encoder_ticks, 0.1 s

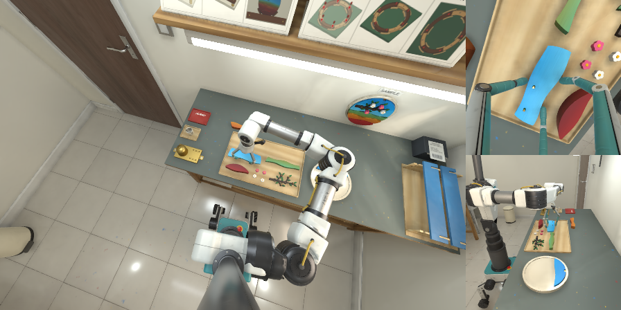R joints 99 26 -94 98 -90 87 82, 501 2 23, 0 -1 -100, -98 18 0, 80, tips 0 -46 199, 40 23 199, -41 23 199. Torso joints 247. Base. Camera 151 5 944, 35 7 -93, 18 -98 0
3174,2344,977,3163,1029,3035,2984,80,0,-46,199,40,23,199,-41,23,199,247,0,0,2048

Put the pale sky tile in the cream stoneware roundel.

3169,2344,974,3163,1023,3030,2985,71,0,-41,199,33,19,199,-34,19,199,247,0,0,2048
